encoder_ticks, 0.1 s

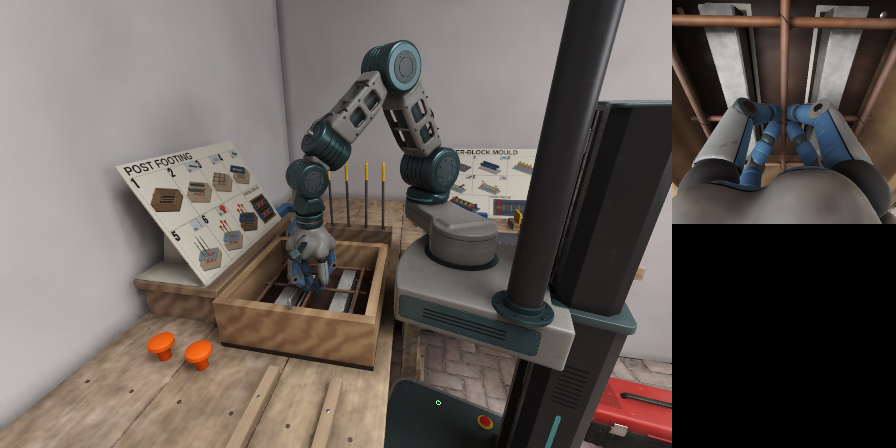R joints 48 -108 24 117 2 39 87, 355 170 68, 2 -3 -100, 88 -47 3, 10, tips 0 -14 157, 13 0 157, 0 15 156, -15 0 157. Torso joints 595. Base. Camera 3 673 470, 46 -81 -37, -87 -48 -3
2590,825,2324,3380,2075,2496,3035,10,0,-14,157,13,0,157,0,15,156,-15,0,157,595,0,0,2048

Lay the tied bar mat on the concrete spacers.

2589,826,2338,3384,2074,2477,3037,0,0,5,146,-17,-2,137,0,-9,141,13,-2,139,596,0,0,2048
